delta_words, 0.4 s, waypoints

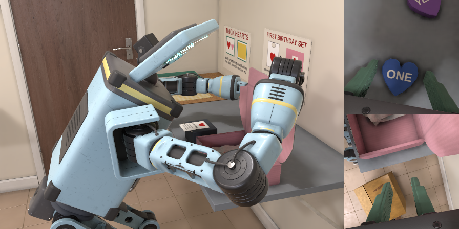R 276 427 880, -1 96 28, 98 -5 20, 30. L 364 654 1335, 9 93 -36, -97 0 -24, 73. Base. Camera 672, -1 37 93, 100 4 0

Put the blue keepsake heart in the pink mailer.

R right 0 L right 0 close 4 B500500500
